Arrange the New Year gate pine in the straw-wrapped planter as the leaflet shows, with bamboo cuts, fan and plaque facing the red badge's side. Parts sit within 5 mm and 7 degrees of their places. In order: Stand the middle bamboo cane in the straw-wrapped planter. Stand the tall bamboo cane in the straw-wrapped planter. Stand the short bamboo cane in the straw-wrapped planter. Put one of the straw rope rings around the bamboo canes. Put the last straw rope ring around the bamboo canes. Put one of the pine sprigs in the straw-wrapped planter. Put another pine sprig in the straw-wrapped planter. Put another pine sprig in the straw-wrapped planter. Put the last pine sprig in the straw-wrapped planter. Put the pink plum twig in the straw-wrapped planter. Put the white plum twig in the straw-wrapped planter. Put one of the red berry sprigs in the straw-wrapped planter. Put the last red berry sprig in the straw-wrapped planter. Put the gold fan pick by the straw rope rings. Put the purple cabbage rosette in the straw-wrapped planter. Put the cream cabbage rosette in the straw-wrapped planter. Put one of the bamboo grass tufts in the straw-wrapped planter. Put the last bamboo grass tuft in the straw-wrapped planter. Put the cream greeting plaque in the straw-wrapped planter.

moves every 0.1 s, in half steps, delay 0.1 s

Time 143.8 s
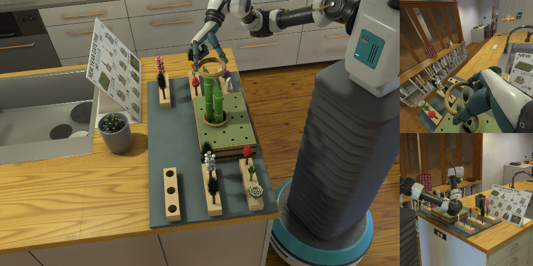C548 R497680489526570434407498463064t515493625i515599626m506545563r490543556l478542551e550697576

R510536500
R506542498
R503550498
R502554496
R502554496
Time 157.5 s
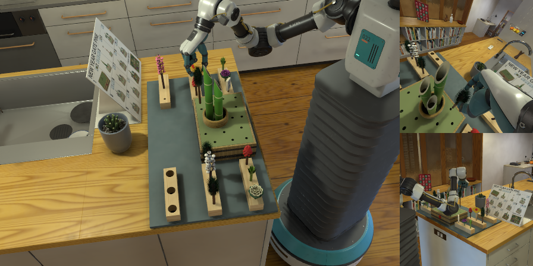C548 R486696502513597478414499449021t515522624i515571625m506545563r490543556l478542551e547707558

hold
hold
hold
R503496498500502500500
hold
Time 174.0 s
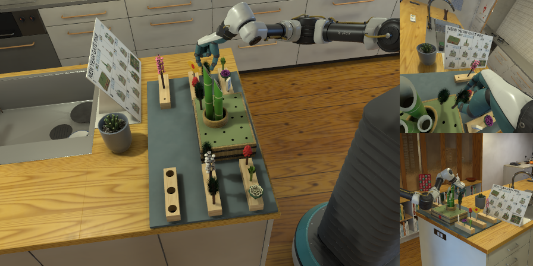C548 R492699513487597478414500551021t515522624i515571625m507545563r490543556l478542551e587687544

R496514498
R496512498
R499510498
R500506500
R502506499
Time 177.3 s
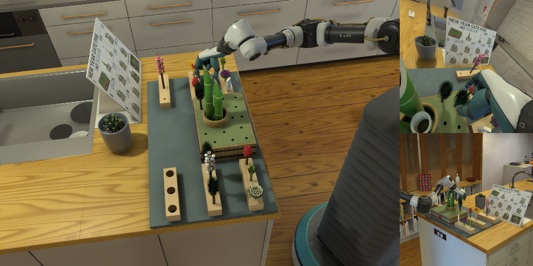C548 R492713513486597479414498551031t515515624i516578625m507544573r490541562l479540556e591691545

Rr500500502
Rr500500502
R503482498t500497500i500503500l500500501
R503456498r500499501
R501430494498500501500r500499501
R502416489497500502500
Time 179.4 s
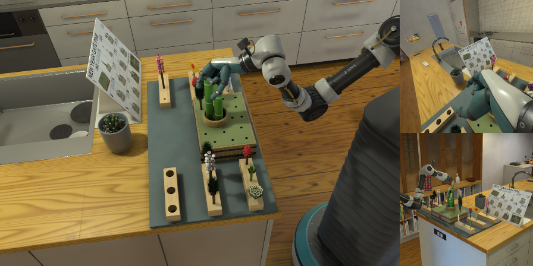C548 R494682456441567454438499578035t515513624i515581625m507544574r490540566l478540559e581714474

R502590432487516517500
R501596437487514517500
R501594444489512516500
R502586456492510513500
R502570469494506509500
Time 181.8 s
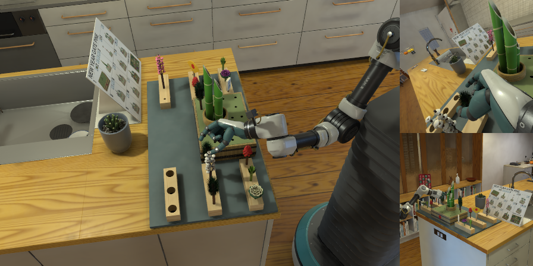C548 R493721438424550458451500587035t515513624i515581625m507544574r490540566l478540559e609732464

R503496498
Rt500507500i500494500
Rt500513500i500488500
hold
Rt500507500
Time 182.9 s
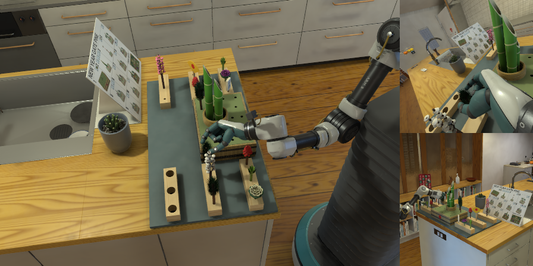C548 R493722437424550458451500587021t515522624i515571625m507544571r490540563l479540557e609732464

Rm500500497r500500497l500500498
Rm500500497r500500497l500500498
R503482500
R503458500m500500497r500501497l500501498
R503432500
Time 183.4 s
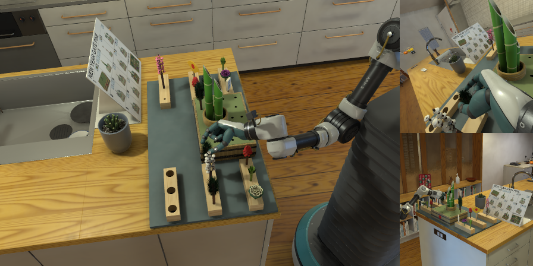C548 R493721438425550458451500587021t514522624i515571625m507544567r490540559l479540554e609732464

R504428499m500500497l500501498
R504434499500506500500
R506450501500516500500m500501498r499501499l500501499
R505462506500528500500
R506466511500536500500
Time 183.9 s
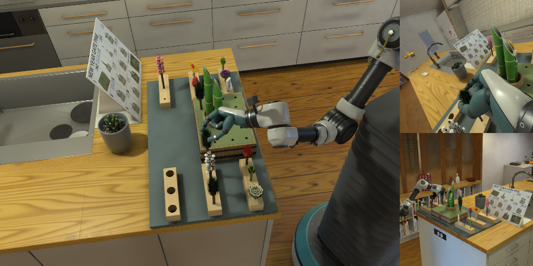C548 R493707438423550461455500589021t515522624i514571625m507544563r490541557l478541552e604727458

R506466518500540500500r500502499
R505468524500542500500
R503468530500542500500
R500470534500540500500
R501472542500540500500
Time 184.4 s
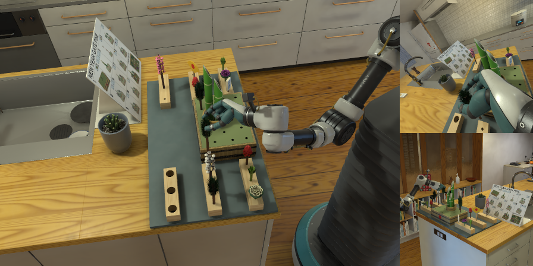C548 R493699444414550489487500599021t515522624i514571625m507545562r490543556l478542551e598720452

R502474546500540500500
R500478550500542500500
R498482554500542500500
R499490556500540500500
R499500556500540500500
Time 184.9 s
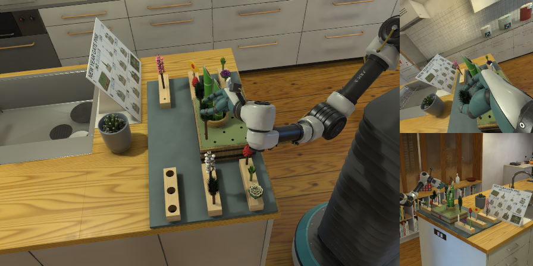C548 R492694457416550519522500597021t515522624i514571625m507545562r490543556l478542551e588711452

R498508548500538500500
R497512532500530500500
R499514518500520500500
R502516506500512500500
R504512502
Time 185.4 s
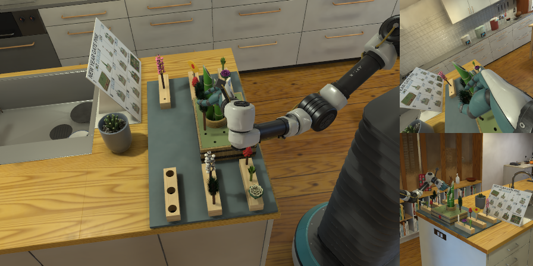C548 R491697469424550542549500587021t515522624i514571625m507545562r490543556l478542551e581705455

hold
hold
hold
R503510500t500514497l500500499
R504520502
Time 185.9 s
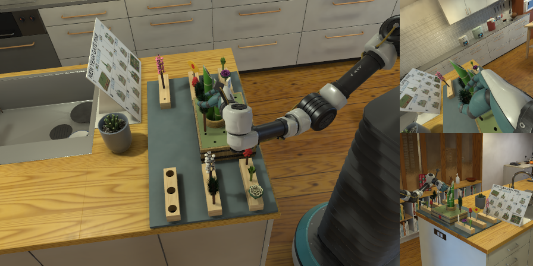C548 R491699469425550544551500586021t515522624i514571625m507545562r490543556l478542551e581705455

R506522501
R506510501
R504506499
R504506499
hold
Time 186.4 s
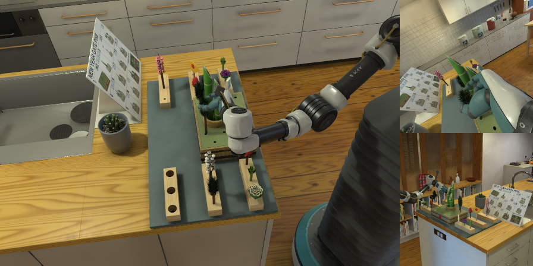C548 R492703469425550544551501586021t514522624i515571625m507545562r490543556l478542551e582707456

R502504499
hold
hold
hold
R503494500
R503486500
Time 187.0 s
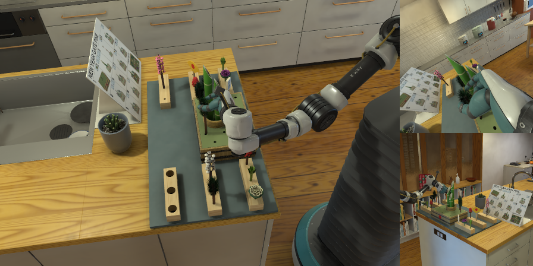C548 R491703469425549544551500586021t515522624i515571625m507545562r490543556l478542551e582706455

R503486500
hold
hold
hold
hold
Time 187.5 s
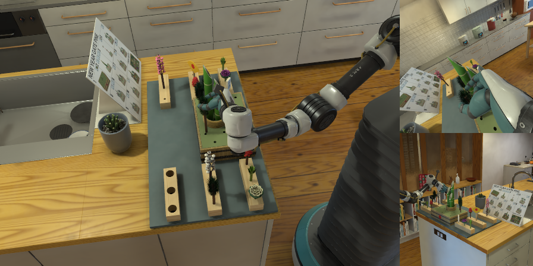C548 R491702469425550544551500586021t514522624i515571625m507545562r490543556l478542551e582706455

R502496496
R501498494
R500498493
R500498493
R501500494
R503504498
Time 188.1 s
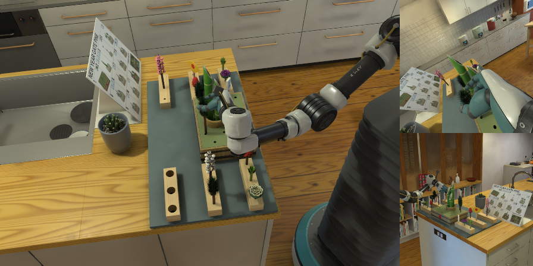C548 R491702468425550544551500586021t514522624i515571625m507545562r490543556l478542551e581705455

R504506499
R504506499
hold
hold
hold
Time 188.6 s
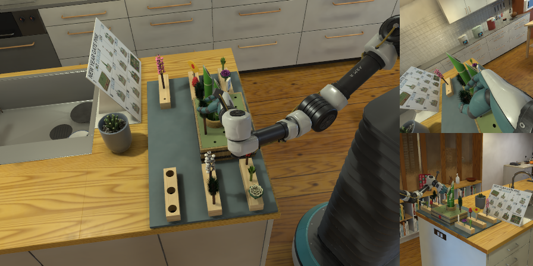C548 R491704468425550544551500586021t514522624i515571625m507545562r490543556l478542551e582706455

R506502501
R507512500500500503500
R506528501
R504538499
R503534500
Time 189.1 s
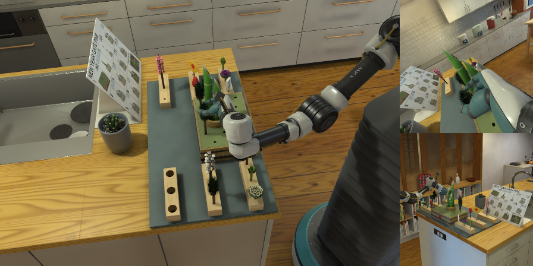C548 R491709468425549544551501586021t514522624i515571625m507545562r490543556l478542551e583707455

R504522499t501510499i502490498
R504510499t501503500i501496500
Rt500499500i500501500
Rt499497500i499503500
Rt499495500i499505500
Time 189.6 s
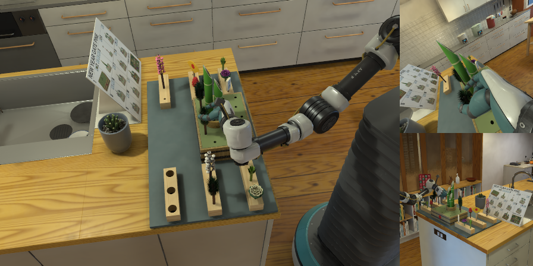C548 R491713468425549544551501586023t514521624i515572625m507545562r490543556l478542551e584709456

hold
Ri500503500m500499503r500499502l500499501
Rt501499500m500498507r500496504l501498505
Ri501501500m500498508r500499505l501499504
Rm500499507r500499504l501498504
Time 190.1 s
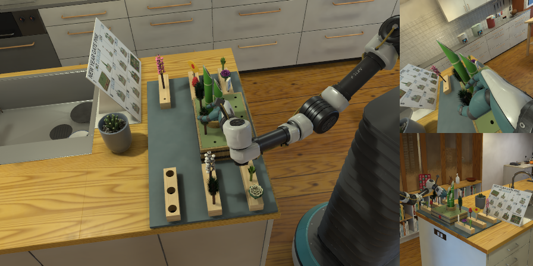C548 R491713468425549544551501586029t514516624i514577625m507543567r490541558l478540553e584709456

Rm499501505r500501505l500499504
Rl500499504
Rm500501502l500501503
Rm500500501r500500502l501500502
hold
hold
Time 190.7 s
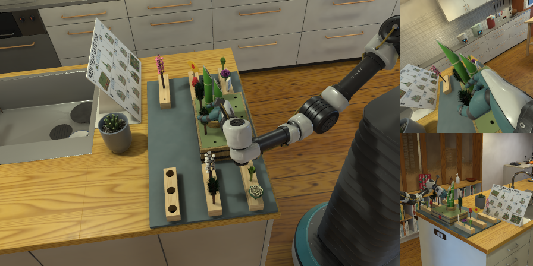C548 R491713468425549544551501586029t514516624i515577625m506544574r490541565l479539559e584709456

R512470493t501496500i500503500r500499501
R523448488
R524446485499494498500i500503500
R519460489496486495500t500499500
R513470488497474492500
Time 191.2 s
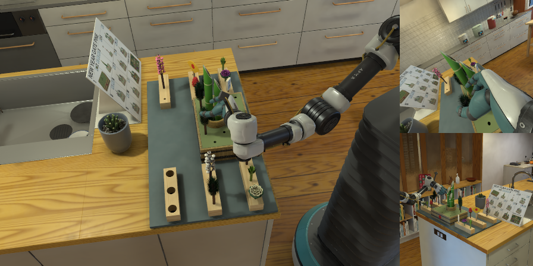C548 R494706466424550541548501587034t515513624i515580625m506544574r490540566l479539560e585709454

R511474484496466491500
R512478479497464490500
R509478476498462487500
R508482474498462487500
R507484472498462487500
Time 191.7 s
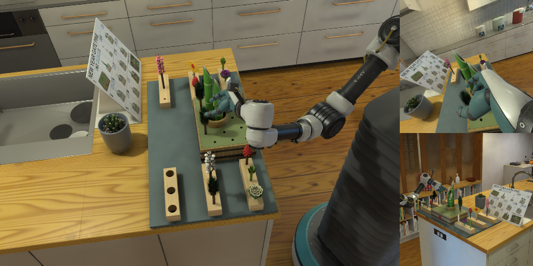C548 R496701460421559516521501598034t515513624i515581625m506544574r490540566l479539560e590715455

R506486471499464488500
R506486471501464487500
R505488469502464486500
R505488469502462486500
R503490468502462486500
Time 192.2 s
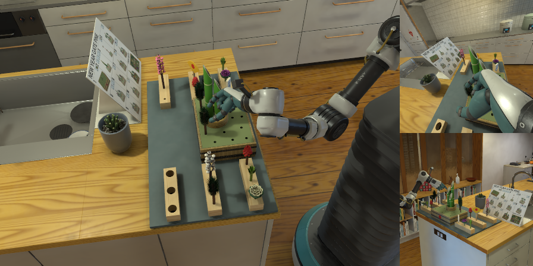C548 R497699452427568492489500599034t515513624i515581625m506544574r490540566l479539560e593717454

R503490468503462488500
R503492468503464488500
R502492466505464486500
R501494467506464488500
R501494467506462488500
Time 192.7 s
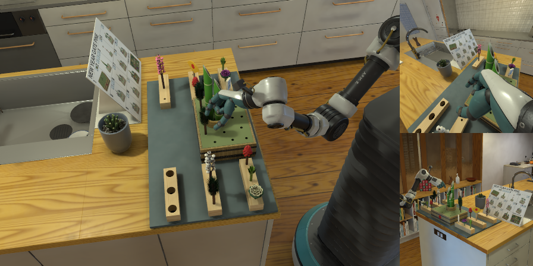C548 R498698443442577473458500591034t515513624i515581625m506544574r490540566l479539560e592716453

R501496467507462490500
R501494464509464488500
R501498464509464488500
R500498463510462490500
R500500466510462490500
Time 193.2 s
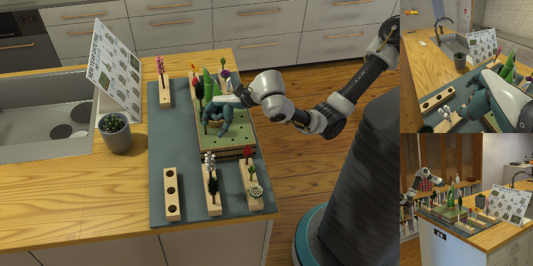C548 R498698434461584463431500572034t515513624i515581625m506544574r490540566l479539560e590713452

R500500466511464492500
R501500464511464492500
R500500463512462493500
R500502463512462493500
R498502464512464493500
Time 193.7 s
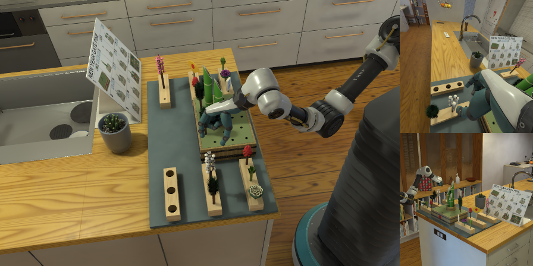C548 R497700425480590462411500546034t515513624i515581625m506544574r490540566l479539560e587709451

R500504466514464495500
R500504466513464498500
R501506464513462498500
R501506464513462498500
R502506466514464499500
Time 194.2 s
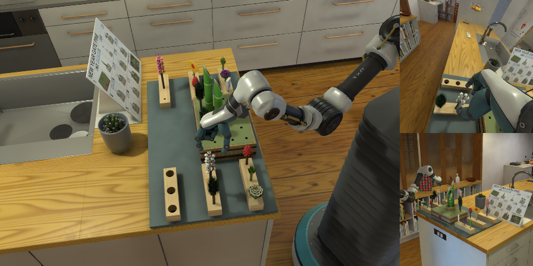C548 R497702417495595470401500515034t515513624i515581625m506544574r490540566l479539560e584705450

R501508467514464499500
R501508467516462501500
R501508467514462502500
R502510469512464503500
R501510472512464503500
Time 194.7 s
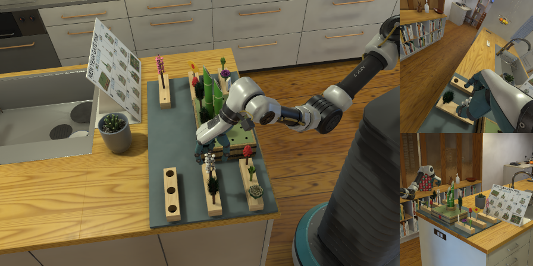C548 R497705409503598482401500483034t515513624i515581625m506544574r490540566l479539560e582700447

R503512473514464505500
R501514474514464505500
R502516476512464506500
R503516480512464506500
R504514485510468507500
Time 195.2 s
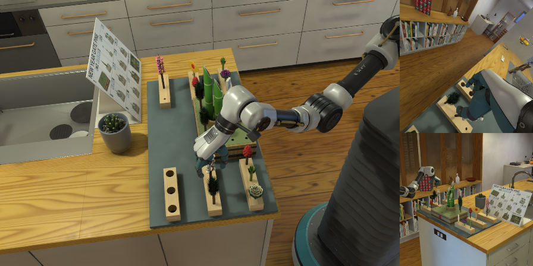C548 R496710403503600495412500453034t515513624i515581625m506544574r490540566l479539560e581697446

R503512488508474507500
R504508492505484504500
hold
hold
hold
